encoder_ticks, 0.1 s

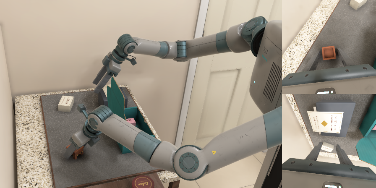R joints 40 47 -33 99 43 -82 24, 717 -407 130, 51 -2 -86, -8 99 -7, 63. L joints 53 1 -49 59 -140 66 -2, 799 -70 36, 38 -35 -86, -68 -74 0, 74. Torso joints 768. Base. Camera 718 900 901, -14 -84 -52, -99 11 8
2499,2585,1673,3180,2539,1119,2317,63,2652,2064,1485,2721,455,2800,2020,74,768,0,0,2048

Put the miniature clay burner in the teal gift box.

2546,2524,1663,3066,2499,1138,2329,87,2655,2090,1506,2810,453,2872,2046,45,768,0,0,2048
